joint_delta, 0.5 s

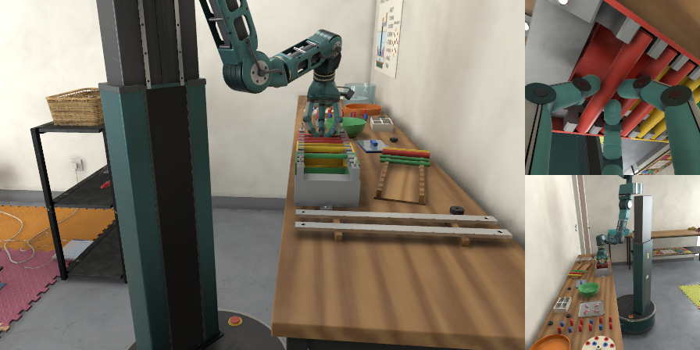R joints -85 14 95 17 -92 138, 110 378 90, 17 -21 -96, 62 -74 27, 18, tips 0 -23 152, 13 7 150, -13 8 150. Torso joints 767. Base. Camera 770 -505 355, -67 66 -33, 70 71 -1

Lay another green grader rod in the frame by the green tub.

R497506509499486508516t500497500i510506503m491505503 B500500500
